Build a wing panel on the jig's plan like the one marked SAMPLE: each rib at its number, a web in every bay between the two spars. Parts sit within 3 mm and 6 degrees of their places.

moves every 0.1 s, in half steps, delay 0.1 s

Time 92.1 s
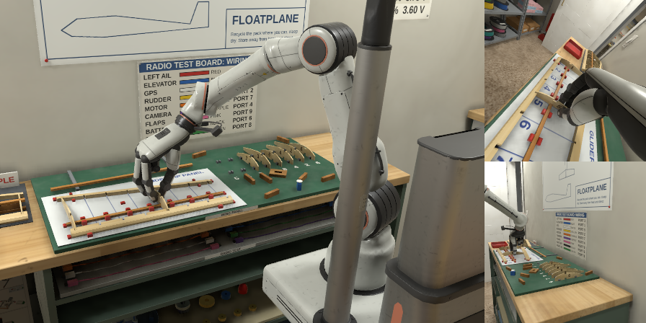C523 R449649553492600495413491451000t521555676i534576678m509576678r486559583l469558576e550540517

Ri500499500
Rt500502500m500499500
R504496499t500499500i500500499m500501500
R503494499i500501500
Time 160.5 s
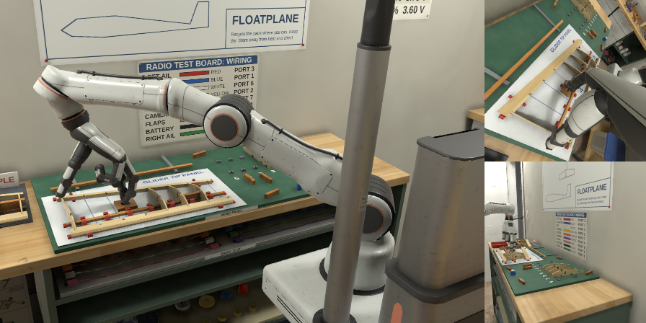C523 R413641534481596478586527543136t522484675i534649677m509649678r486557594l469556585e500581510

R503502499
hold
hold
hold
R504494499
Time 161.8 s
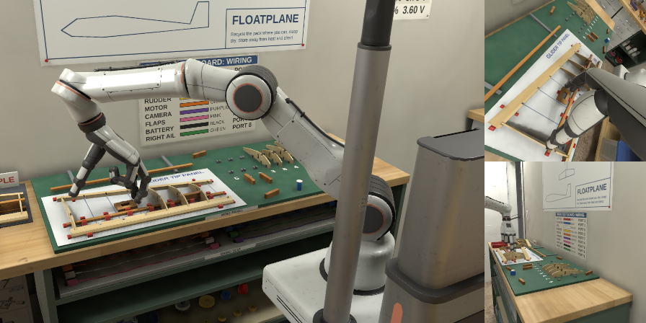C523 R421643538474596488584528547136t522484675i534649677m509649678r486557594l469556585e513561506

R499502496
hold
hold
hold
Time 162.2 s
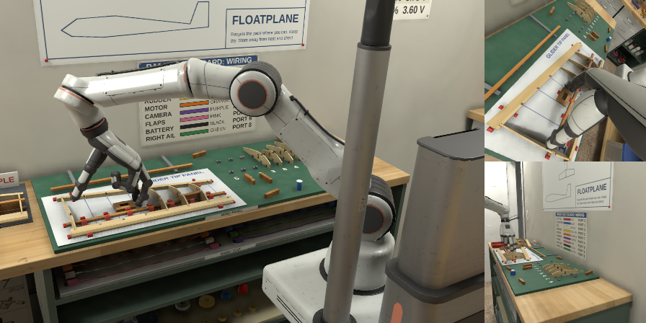C523 R421644537475596489584527548136t522484675i534649677m509649678r486557594l469556585e513561505

R504492501
R504486501
R495480496
R484480490
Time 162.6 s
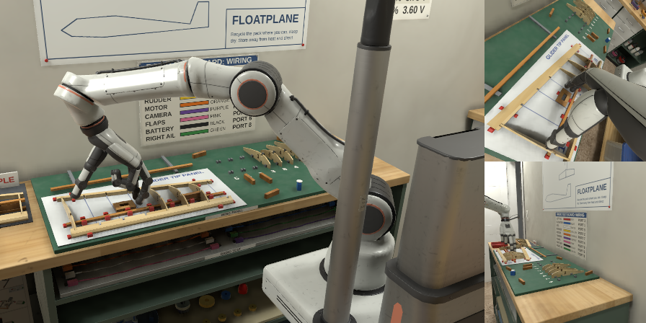C523 R420641537474596489584528547136t522484675i534649677m509649678r486557594l469556585e513561505

R474488484
R465494479
R460498475
R460500475
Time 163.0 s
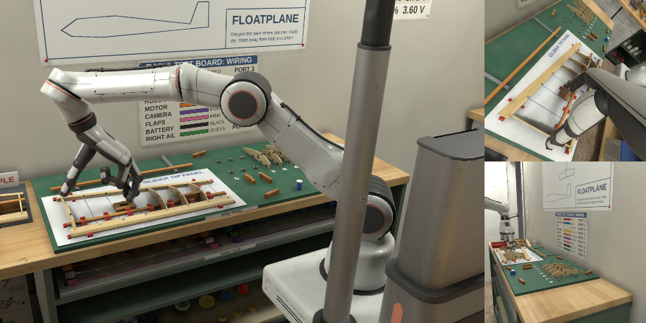C523 R413640533475596489584527547136t522484675i534649677m509649678r486557594l469556585e506569504

R461500478
R461502478
R472514484
R488524492
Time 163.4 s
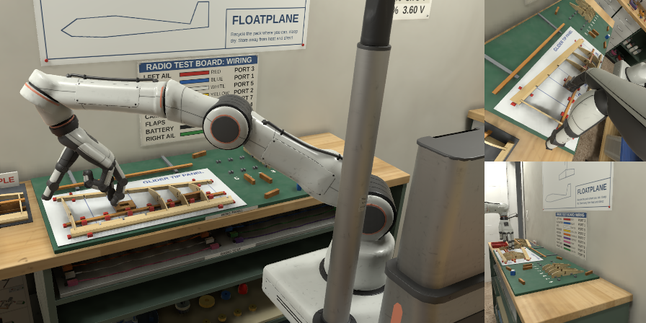C523 R405642528475596489584527547136t522484675i534649677m509649678r486557594l469556585e498582503

R501516498
R508502501
hold
hold
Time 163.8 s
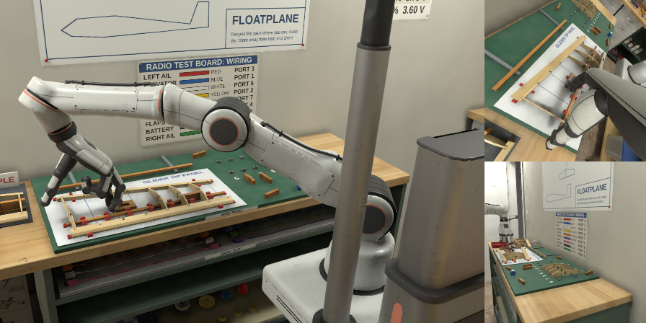C523 R405644529475596489584528547136t522484675i534649677m509649678r486557594l469556585e499580503

hold
R504498499
R506498502
hold
hold
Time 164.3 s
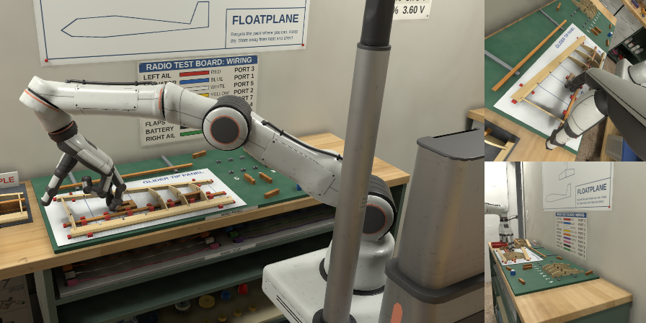C523 R406644529475596489584528547136t522484675i534649677m509649678r486557594l469556585e499579503

hold
R503496499t499510501i500495501m500494500
Rt499516501i500489501m500488500
R503494499t499515501i500487501m500487500
R504494499t500512500i500489500m500487500
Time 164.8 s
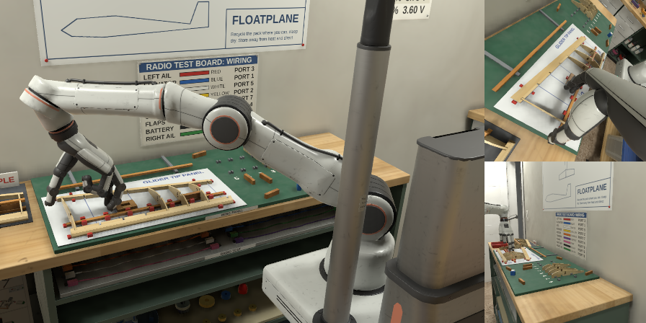C523 R405643529475596489584528547117t521499676i534638678m509638678r486557594l469556585e499580503

R504490499t500513500i500489500m500488500
R504482499t500514500i500489500m500488500
R506464502t500514500i500489500m500488500
R512452508501498498500t500511500i500489500m500488500
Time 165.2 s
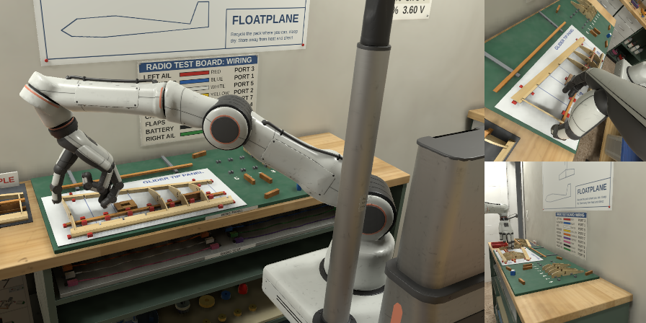C523 R406639529474596489584528547087t521515677i534624678m509623678r486557594l469556585e499579503

R529460525501492498500t500510500i500489500m500488500
R547476540501488498500t500509500i500489500m500488500
R557482548500484500500t500508500i500488500m500488500
R559486549501474498500t500508500i500488500m500488500
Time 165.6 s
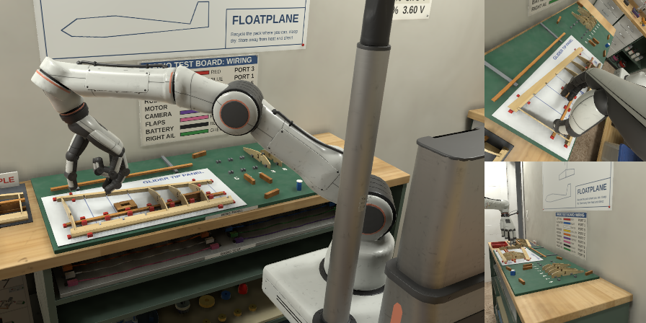C523 R416633538476596486578527557057t521528677i534607678m509605678r486557594l469556585e508567506

R558492546503466497500t500509500i500487500m500488500
R550494544503464497500t500509500i500487500m500488500
R543496539503464497500t500509500i500487500m500488500
R541496538506464496500t500510500i500488500m500489500
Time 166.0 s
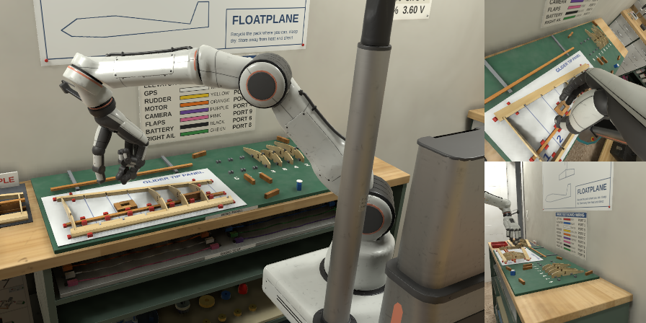C523 R426632548483597482559525577031t521538677i534591679m509590678r486557594l469556585e520554507

R542498536505464498500t500510500i500493500m500495500
R542496536505464498500t500500499i500498500m500499500
R542496536505464498500t500503499i500496499m500497499r500500498l501500498
R541496534505464498500t500502500i500498499m500498500r500500501l501500500
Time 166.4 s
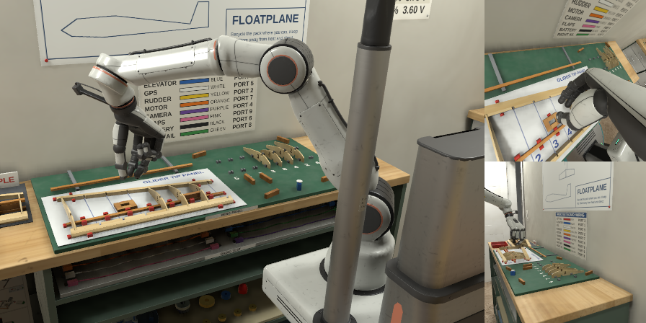C523 R434632555489598481539522590022t521543676i534586678m509587678r486557593l469556585e531547507

R542498536504464499500t500503501i500499500r500500501
R542496536504464499500t500503500r500500501
R542496536504466499500i500499500m500499500
R541496534504466499500t501506498i499497499m500497499r500500497l500500497
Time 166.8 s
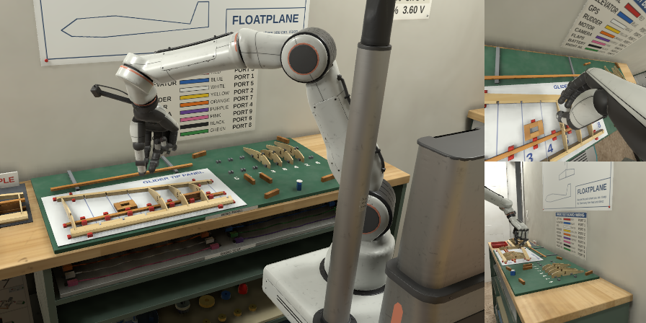C523 R443632563496598481513519597016t521547676i534585678m509585678r486557594l470556585e542541507

R541498534506464500500t500501500i500500499m501500500r500500499l500500499
R542496536506464502500i500501500m500501500r500500501l500500501
R542496536504464501500r500500502l500500502
R542496536504464501500
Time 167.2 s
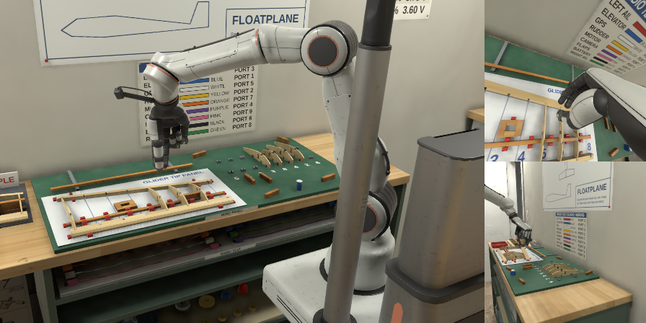C523 R452632571501599484485516598014t522548676i533584678m509584678r486557594l470556585e552538506

R543498535506466502500
R543496535505466504500
R542496536505464504500
R542496536505464504500
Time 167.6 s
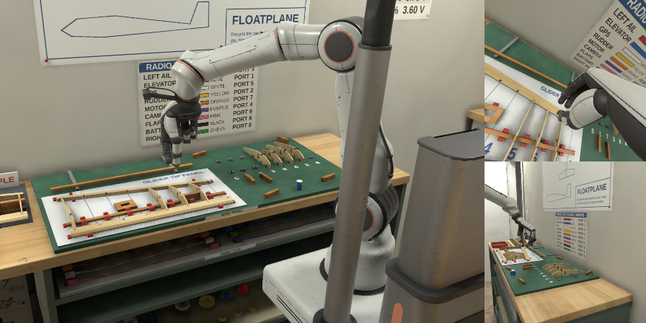C523 R461632579504599488458513590015t521548676i533584678m509585678r486557594l469556585e560535505

R542498536503466503500
R542498536503466503500
R544496537505464504500
R545496535505464504500
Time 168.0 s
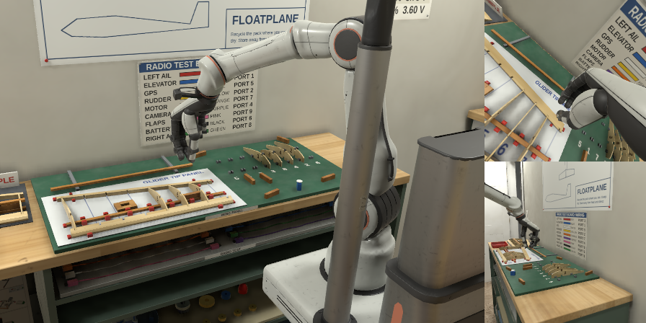C523 R470632587505600492435510575015t521548676i533584678m509585678r486557594l469556585e565534504

R544498537503464503500
R544498537503464503500
R544500537503464503500
R544498537503464503500
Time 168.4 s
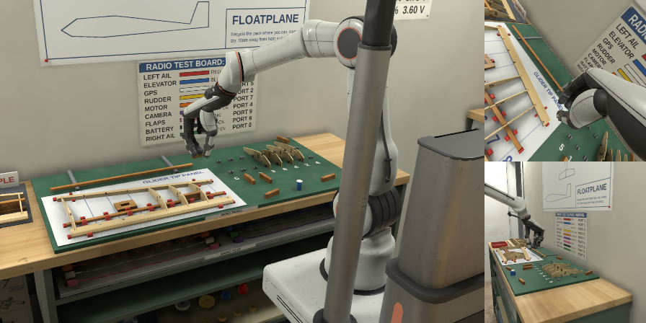C523 R479632595505600496416506554015t521548676i533584678m509585678r486557594l469556585e567535507

R544500537501464503500
R544500537501464503500
R543500535501464504500
R543498535501464504500
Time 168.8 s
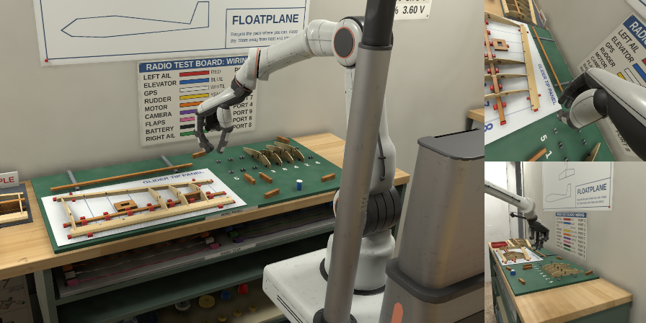C523 R489632604503600499403503526015t521548676i533584678m509585678r486557594l469556585e566536513

R544500537501462503500
R542500536499464502500
R544500537499464502500
R544500537499462504500
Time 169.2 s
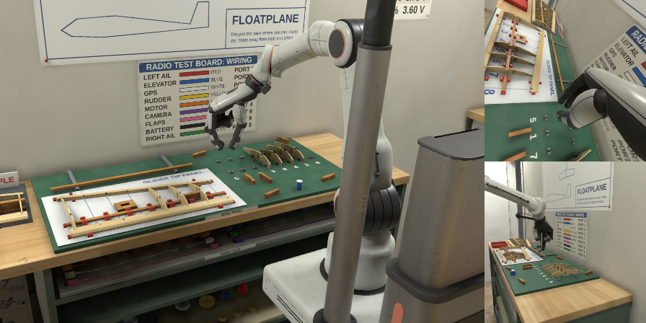C523 R498632612500600500400500498015t521548676i533584678m509585678r486557594l469556585e566539524

R542500536499462504500
R544502537499462502500
R546502538497464501500
R554504545497464501500
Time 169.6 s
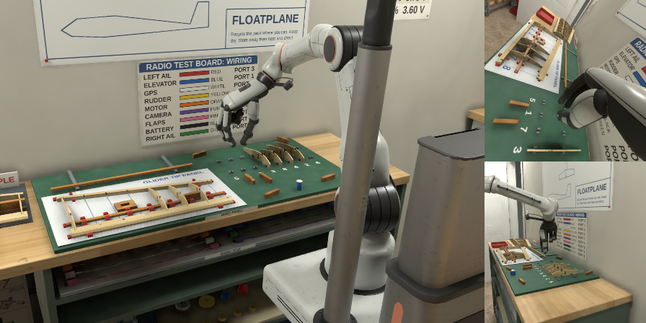C523 R507632621497600500405497470015t521548676i533584678m509585678r486557594l469556585e565545537

R560510551497464501500
R565520555498472499500
R561530554498482499500
R541534534499490497500
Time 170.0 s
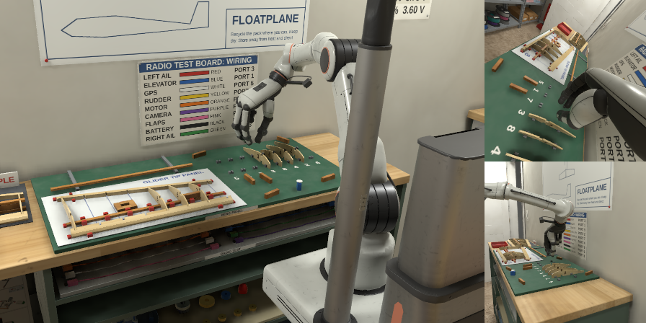C523 R519636632495600498412495454015t521548676i533584678m509585678r486557594l469556585e567556552

R519530513
R508518503
hold
hold
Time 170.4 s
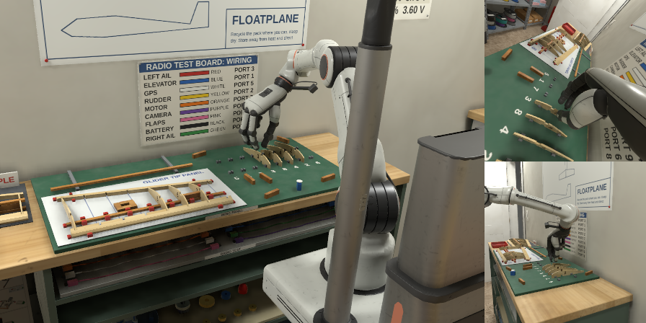C523 R522640634496600498412496452015t521548676i533584678m509585678r486557594l469556585e567559555

hold
hold
hold
R499498497
hold
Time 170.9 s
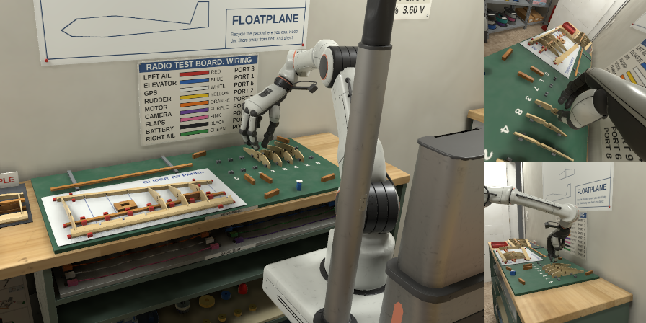C523 R522640634496600498412496452015t521548676i533584678m509585678r486557594l469556585e567559555

R499498497
hold
hold
R501502498
R503514499
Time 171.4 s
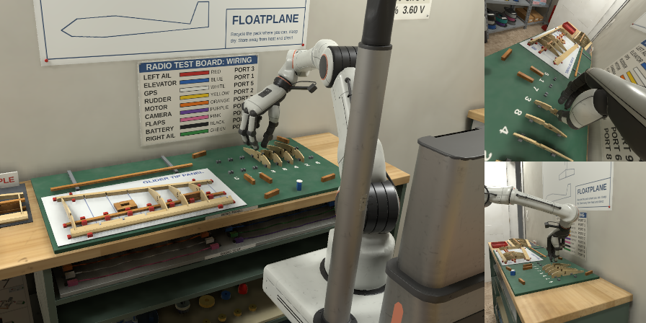C523 R521641634496600498412496452015t521548676i533584678m509585678r486557594l469556585e567559555

R503526499
R503530499
R501528498
R501516498
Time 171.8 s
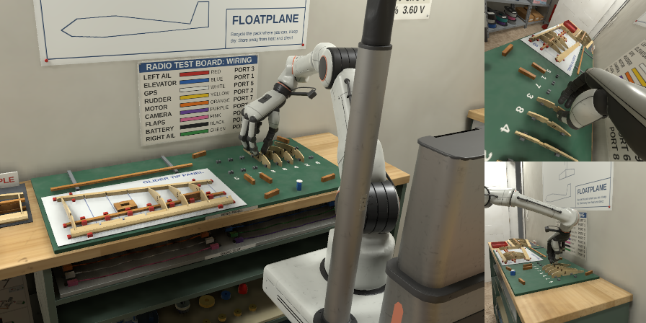C523 R522647634497600498412496452015t521548676i533584678m509585678r486557594l469556585e567560557

hold
hold
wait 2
Rt500504500i500496500m500496500
hold
